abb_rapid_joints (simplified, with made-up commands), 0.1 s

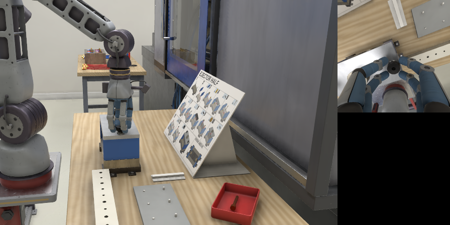R joints 20 -7 131 0 56 90, 610 -109 1001, 0 0 -100, -34 -94 0, 22, tips 19 -19 146, 18 19 147, -18 19 146, -18 -19 146. Torso joints 322. Base. Camera 504 -1166 1353, 23 93 -28, 97 -23 2
MoveAbsJ [19.8,-7.5,131.3,-0.1,56.1,90.4], v10, fine, tool0;
g_MoveTo 21.9;
Set_thumb [18.7,-18.9,146.2];
Set_index [18.4,19.0,146.6];
Set_middle [-18.4,18.9,146.3];
Set_ring [-18.4,-19.0,146.3];
Set_torso [321.7];
Set_base [0.0,0.0,0.0];

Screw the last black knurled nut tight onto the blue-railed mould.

MoveAbsJ [19.8,-7.5,131.3,0.0,56.1,58.5], v10, fine, tool0;
g_MoveTo 21.7;
Set_thumb [18.7,-19.1,146.2];
Set_index [18.4,19.2,146.4];
Set_middle [-18.4,19.0,146.3];
Set_ring [-18.4,-19.4,145.9];
Set_base [0.0,-0.2,0.0];
